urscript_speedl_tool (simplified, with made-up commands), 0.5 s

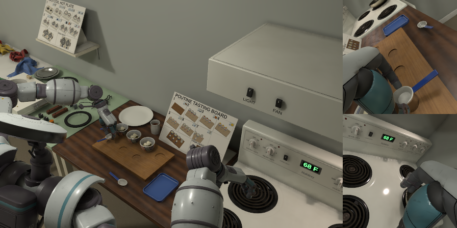R 200 921 783, 0 100 -1, 97 0 25, 119, tips 21 -14 152, 30 130 154, 6 130 155. L -361 1174 1447, 0 100 0, -77 0 63, 19, tips 21 -30 153, 22 -85 155, 9 -55 79. Camera 1248, 0 58 81, 100 1 0

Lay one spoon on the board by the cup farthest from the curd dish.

right: speedl(in_tool([0.000, 0.000, 0.000, 0.00, 0.00, 0.00]), a=5)
right: rq_move(0)
right: set_thumb([0.000, 0.000, 0.000])
right: set_index([0.000, 0.000, 0.000])
right: set_middle([0.000, 0.000, 0.000])
left: speedl(in_tool([-0.001, -0.001, 0.051, 0.00, 0.00, -0.05]), a=5)
left: rq_move(247)
left: set_thumb([0.000, 0.000, 0.000])
left: set_index([0.000, 0.000, 0.000])
left: set_middle([0.000, 0.000, 0.000])
